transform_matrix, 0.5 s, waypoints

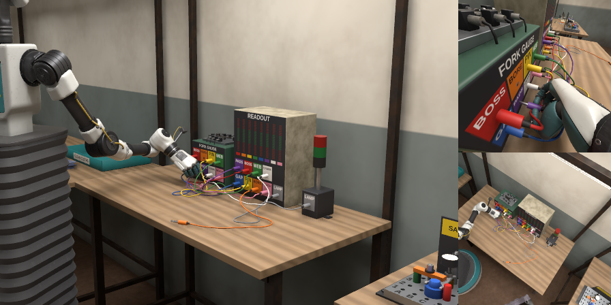R 512 -476 880, 44 -25 -86, -49 -87 1, 1, tips 15 35 106, 19 57 108, 6 45 63, -10 43 55, -22 42 51. Base. Camera -1397 -1387 1435, 91 37 -21, 37 -93 0
matrix: 0.752 -0.492 0.438 0.512 -0.422 -0.870 -0.254 -0.476 0.507 0.006 -0.862 0.880; gripper: 0.001; thumb: 0.015 0.035 0.106; index: 0.019 0.057 0.108; middle: 0.006 0.045 0.063; ring: -0.010 0.043 0.055; little: -0.022 0.042 0.051
base: 0.000 0.000 0.000

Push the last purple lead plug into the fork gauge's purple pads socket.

matrix: 0.713 -0.527 0.463 0.538 -0.440 -0.850 -0.290 -0.486 0.546 0.003 -0.838 0.882; gripper: 0.000; thumb: 0.021 0.061 0.088; index: 0.024 0.032 0.088; middle: 0.006 0.045 0.062; ring: -0.010 0.044 0.055; little: -0.021 0.041 0.051
